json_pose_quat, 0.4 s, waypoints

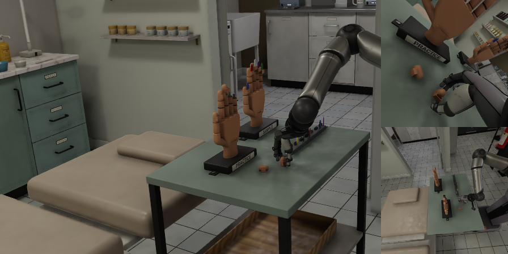R 442 -63 881, 0 0 -100, 83 -55 0, 35, tips 13 16 104, 20 63 105, 6 63 105, -8 34 56. Base. Camera -180 1204 1468, 57 -76 -31, -81 -58 -8
{"arm": {"position": [0.442, -0.063, 0.881], "rotation": [0.001, 0.881, 0.472, -0.002], "gripper": 0.035, "thumb": [0.013, 0.016, 0.104], "index": [0.020, 0.063, 0.105], "middle": [0.006, 0.063, 0.105], "ring": [-0.008, 0.034, 0.056]}, "base": [0.000, 0.000, 0.000]}

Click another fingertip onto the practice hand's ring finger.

{"arm": {"position": [0.443, -0.064, 0.880], "gripper": 0.025, "thumb": [0.013, 0.022, 0.104], "index": [0.020, 0.057, 0.105], "middle": [0.006, 0.058, 0.105], "ring": [-0.009, 0.034, 0.055]}}
